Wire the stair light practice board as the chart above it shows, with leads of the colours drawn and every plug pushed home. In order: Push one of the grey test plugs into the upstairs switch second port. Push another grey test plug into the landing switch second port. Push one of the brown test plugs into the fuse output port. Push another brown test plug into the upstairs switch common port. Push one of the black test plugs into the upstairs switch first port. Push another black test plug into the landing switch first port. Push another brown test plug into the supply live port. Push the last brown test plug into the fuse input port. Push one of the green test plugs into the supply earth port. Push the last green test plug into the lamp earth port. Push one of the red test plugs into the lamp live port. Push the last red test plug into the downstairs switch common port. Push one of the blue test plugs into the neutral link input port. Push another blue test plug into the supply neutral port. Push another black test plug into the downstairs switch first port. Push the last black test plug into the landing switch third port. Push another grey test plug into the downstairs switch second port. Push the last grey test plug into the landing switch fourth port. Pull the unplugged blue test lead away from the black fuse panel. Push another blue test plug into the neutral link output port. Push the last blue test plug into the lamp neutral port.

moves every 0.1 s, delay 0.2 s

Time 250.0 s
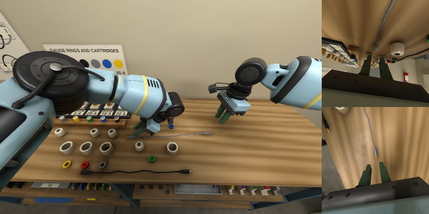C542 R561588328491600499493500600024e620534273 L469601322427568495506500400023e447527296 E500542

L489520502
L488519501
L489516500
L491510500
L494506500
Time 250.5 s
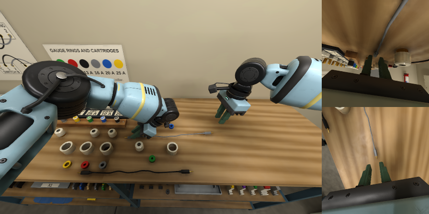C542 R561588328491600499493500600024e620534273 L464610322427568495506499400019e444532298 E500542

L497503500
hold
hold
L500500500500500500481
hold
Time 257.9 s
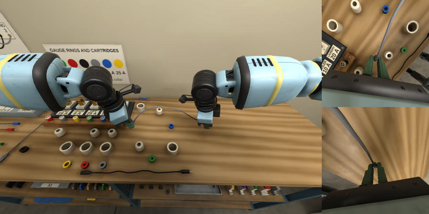C542 R547590322528595511536479591013e600520285 L468587320521596518541508409013e387520279 E500542

R493491496507508514500 L496492498505490493500
R494491496507508514500 L497492498504490493500
R494491496508509514500 L496492498504490493500
R494491496508509515500e519502485 L496492499505490493500
R494491496507509514500e519502485 L496492498505490492500
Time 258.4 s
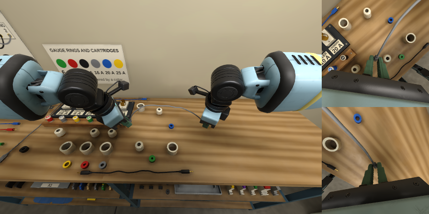C542 R544585320505597522556479580013e611522278 L466583319529590531558509419013e379521273 E500542

R494490496507509514500e516503486 L496492498504491492500
R493491497508509514500e518504485 L496492498504491493500
R494490497508508515500 L496491498504490493500
R495490496507508515500 L496491498505490493500
R495489496507509514500 L496492499505490493500
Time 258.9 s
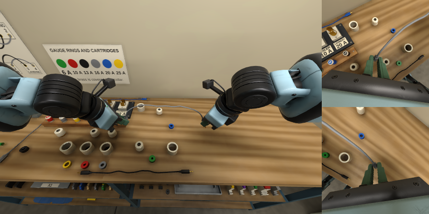C542 R541580318484591537573485567013e621523270 L464578318535583544573506432013e373523267 E500542

R494489497508509514500 L496493499504491494500
R494490497508508514500 L496494499503492494500
R496491497507508513500 L497495499503493495500
R497492497505507511500 L498495499502494496500
R497494498504504507500 L498496499501496497500
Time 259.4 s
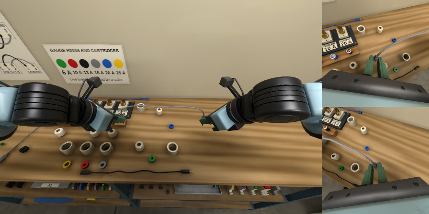C542 R538574317469579553585497553013e628528263 L462574318536575556583502445013e369525263 E500542

R498496500503503505500 L498498499501497498500
R499498500
hold
hold
hold
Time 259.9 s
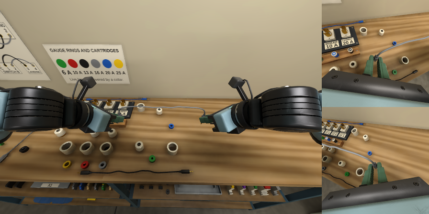C542 R537573316466574558587502549013e629529261 L461573317535573558586500449013e368526262 E500542

hold
B500501500
B500503500
B500505500
B500506500
B500507500
B500509500
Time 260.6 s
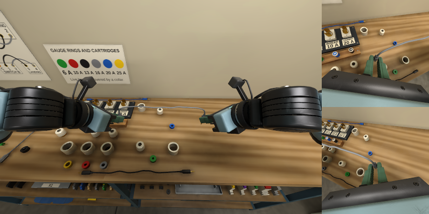C542 R537573316466574558587502549013e629529261 L461573317535573558586500449013e368526262 E500542

B501511500
B501512500
B500513500
B500515500
B500517500
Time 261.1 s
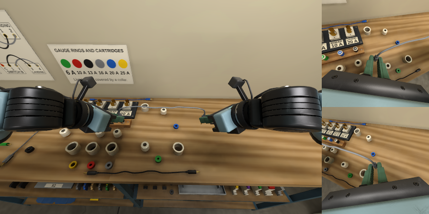C542 R537573316466574558587502549013e629529261 L462573317535573558586500449013e368526262 E500542

B501518500
B501519500
B501520500
B500522500
B500523500
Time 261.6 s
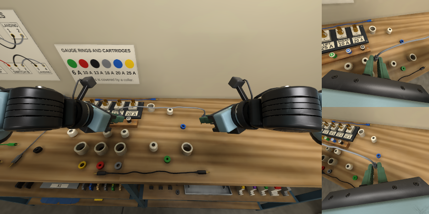C542 R537573316466574558587502549013e629529261 L461573317535573558586500449013e368526262 E500542

B500524499
B501526499
B501527500
B501528500
B501529500
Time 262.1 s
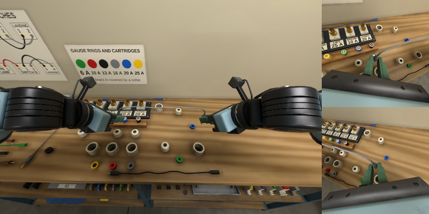C542 R537573316466574558587502549013e629529261 L461573317535573558586500449013e368526262 E500542

B500530500
B500531500
B501532500
B501534500
L500500501 B501535500
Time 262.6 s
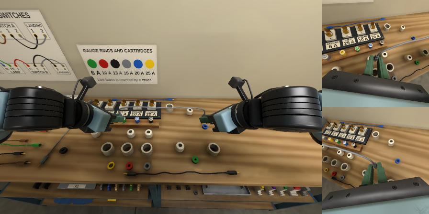C542 R537573316466574558587502549013e629529261 L461573317535573558586500449013e368526263 E500542

B501535500
B501535500
B501536500
B501537499
B501538499
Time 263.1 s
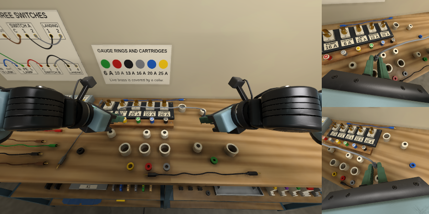C542 R537573316466574558587502549013e629529261 L462573317535573558586500449013e368526263 E500542

B501539500
B501539500
B501540500
B501540500
B501541500
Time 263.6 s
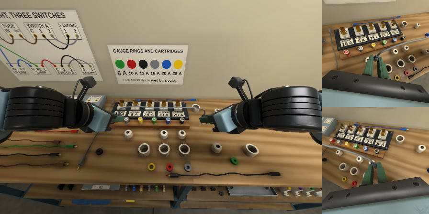C542 R537573316466574558587502549013e629529261 L462573317535573558586500449013e368526263 E500542

B501541500
B501541500
B501541500
B501541500
B501542500
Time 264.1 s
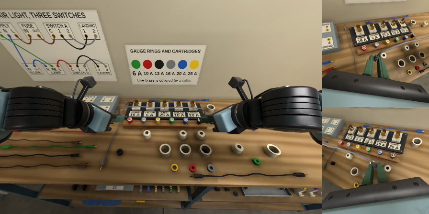C542 R537573316466574558587502549013e629529261 L462573317535573558586500449013e368526263 E500542

B501542499
B501542499
B501542500
B501541500
B501541500
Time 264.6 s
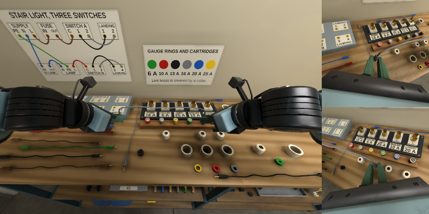C542 R537573316466574558587502549013e629529261 L462573317535573558586500449013e368526263 E500542

B500541500
B500541500
B501541500
B501540500
B501539500
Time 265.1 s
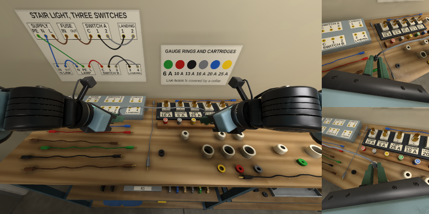C542 R537573316466574558587502549013e629529261 L462573317535573558586500449013e368526263 E500542

B501539500
B501539500
B501538499
B501537499
B501537500
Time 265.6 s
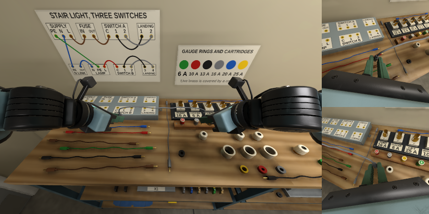C542 R537573316466574558587502549013e629529261 L462573317535573558586500449013e369526263 E500542

B501536500
B501535500
B501534500
B501533500
B501532500
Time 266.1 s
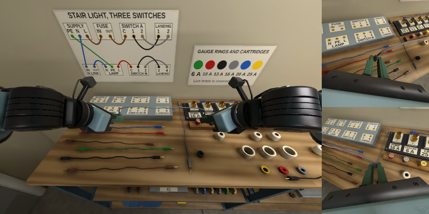C542 R537573316466574558587502549013e629529261 L462573317535573558586500449013e368526263 E500542

B501532500
B500531500
B500529500
B501528500
B501527500
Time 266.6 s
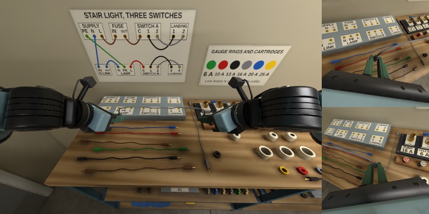C542 R537573316466574558587502549013e629529261 L462573317535573558586500449013e369526263 E500542

B501526499
B500524500
B500523500
B500522500
B501521500
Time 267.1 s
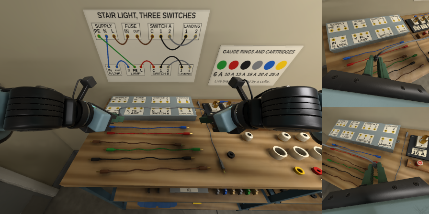C542 R537573316466574558587502549013e629529261 L462573317535573558586500448013e368526263 E500542

B501520500
B501518500
B500516500
B500515500
B500514500
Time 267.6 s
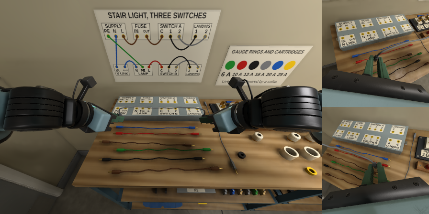C542 R537573316466574558587502549013e629529261 L462573317535573558586500448013e369526262 E500542

B500512500
B500511500
B501509500
B501508500
B500506500
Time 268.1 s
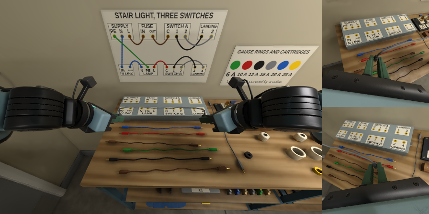C542 R537573316466574558587502549013e629529261 L462573317535573558586500449013e368526263 E500542

B500504500
B500503500
hold
hold
hold
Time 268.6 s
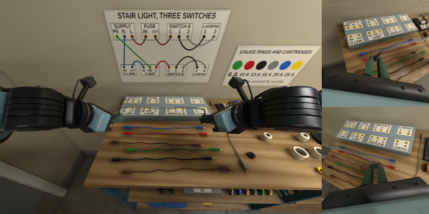C542 R537573316466574558587502549013e629529261 L462573317535573558586500449013e368526263 E500542

L501500500
R502500502 L504500503
R504501505 L509501508
R506502507500501500500 L517502514500501500500
R507502509 L525503520
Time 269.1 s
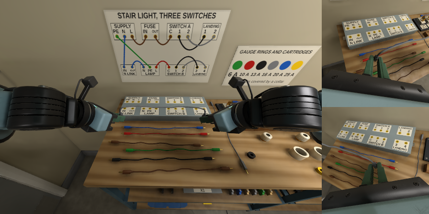C542 R538573317466574558587502549013e630530261 L463573319535573558586500449013e370525265 E500542

R509501512500502500500 L532504526500501500500
R511502514 L536505529e535495532
R513502516500502500500 L538505531501501500500
R514502518500502500500 L539505532501502500500
R516503520500502500500 L539505532
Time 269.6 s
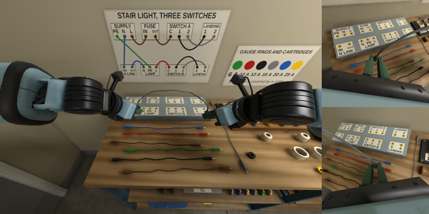C542 R543574323468574559589502546013e631531259 L480576332536573558585500447013e387524281 E500542

R517503522500503500500 L539505532500501499500e541502523
R518503522501503500500 L539504532500502499500
R517503522501503500500 L539505531
R517504523500503500500 L539505531501501500500
R517503523500502500500e500498501 L538505532501501500500
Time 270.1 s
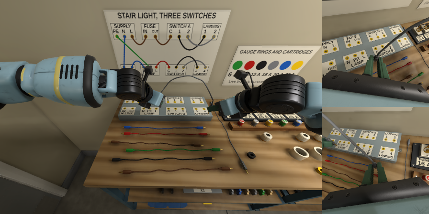C542 R552575335471574560591502542013e632533258 L502579350538573556583499444013e409526293 E500542

R518503522500502500500 L536506531
R517503521500503500500 L533508529500501500500e542511508
R516503520500503500500 L529511527e539511505
R515503519 L523514526501501500500e534514503
R513502517500502500500 L517517522e529516502
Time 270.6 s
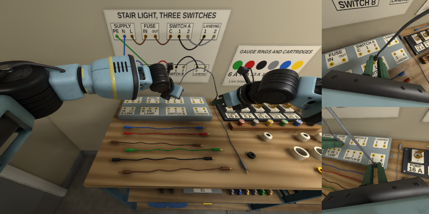C542 R561577347473574561593502537013e631533259 L521583365539573556582500443013e432532298 E500542

R511502515 L513517519
R509502512500502500500 L510516515
R508502510 L507512511
R506500507 L504508507
R505500505501501500500 L502504504
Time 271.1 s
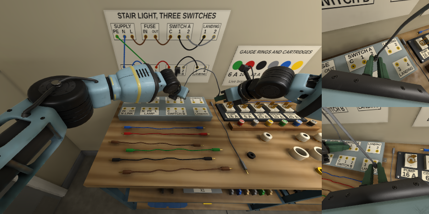C542 R567578354475574562594503535013e630534261 L528591374539573556582500443013e444540298 E500542

R502500503 L501502501
hold
hold
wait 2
L502503503
L504505505
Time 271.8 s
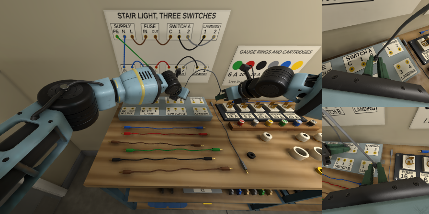C542 R568579356476574563594502534013e630534261 L528592375539573556582500443013e446541298 E500542

L504506503500500499500
L502505501
L500505501
L500505500
L500506500
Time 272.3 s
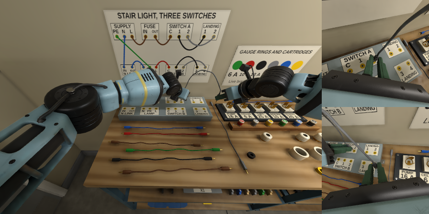C542 R568579356476574563594502534013e630534261 L530595377540572556582499443013e448544298 E500542

L500506500
L500505500
L500505500
L500504500
hold
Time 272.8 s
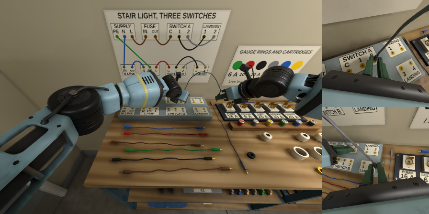C542 R568578356476574563594502534013e630534261 L530598377540572556582499443013e448545298 E500542

hold
L500508500
L500513500
L500516501
L500516501
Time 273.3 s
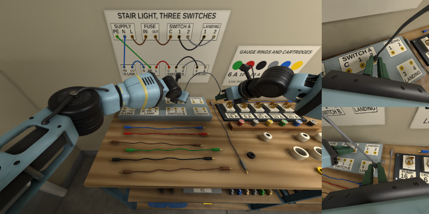C542 R568578356476574563594502534013e630534262 L530599377540572557582499443013e448547298 E500542

L500518501
L500519501
L500517500
L500515500
L500511500
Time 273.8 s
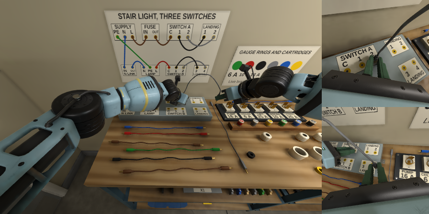C542 R568578356476574563594502534013e630535262 L530601377541571558582499442013e448548298 E500542

L500507500
L500503500e504496500
L500499500
hold
hold
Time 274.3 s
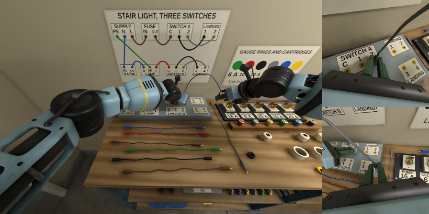C542 R568578356476574563594502534013e630534261 L530601377540572557582499442013e449546298 E500542

hold
hold
L500499500500500500510
L500499500500500500507
hold
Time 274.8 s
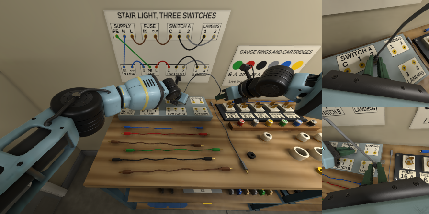C542 R568578356476574563594502534013e630534261 L530600377540572556582500443018e449546298 E500542

hold
L499500500
L498498498
L497495496
L494489492
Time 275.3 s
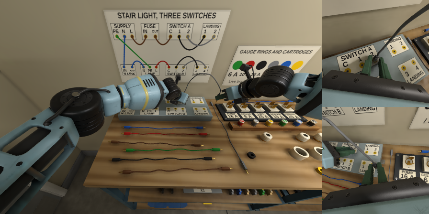C542 R568578356476574563594502534013e630534261 L529600376540572556582500443020e448546298 E500542

R500500501 L491483488500500500504
R497501504 L487477483499501501500
R493503508 L484475479499502502500
R489506514 L478476476498504503500
R486509518 L473480474497507504500e463477496
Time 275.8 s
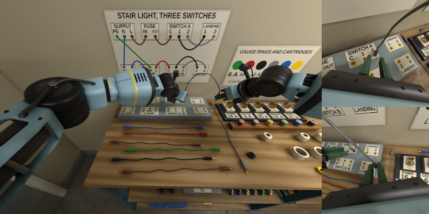C542 R567579358476574563594502534013e629534263 L524590369540573556581500442024e437537299 E500542

R486512522 L467488473496511506500
R486515525 L463495472496513509500
R488518523 L461499471495515510500
R491517520 L460499471494515510500
R495514516500500500500 L460500471494515510500e467492489
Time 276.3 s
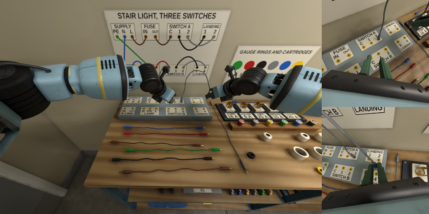C542 R560586369476574563594502534013e620537274 L506584355540581543568506427024e416529295 E500542

R496511511 L460500471495516510500e467492487
R498507507e494499505 L459500471495516510500e469493487
R499504504e497498502 L460500471494515510500
L467499476495512508500
R500502500 L476501483496509506500
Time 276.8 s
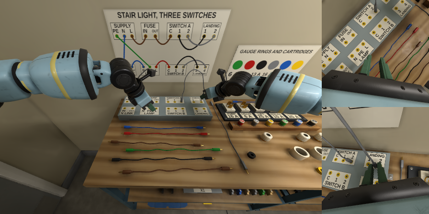C542 R558591375476574563594502534013e615538278 L485583339533591525544509411024e399525288 E500542

R500500500 L488500492498505504500
L496501497
L500501500
hold
hold
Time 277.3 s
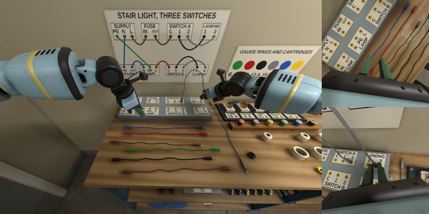C542 R558591375476574563594502534013e615539278 L478583335530593520536508407024e394525286 E500542

hold
R504503504
R507505508501500499500
R505506507
R502505503
R500505500
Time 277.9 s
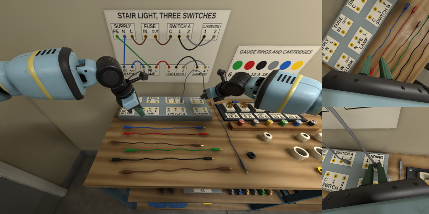C542 R560593377476574563594501534013e615540279 L478583335530593520536508407024e394525286 E500542

R500504499
R499505499
R500505500
R500506500
R500505500
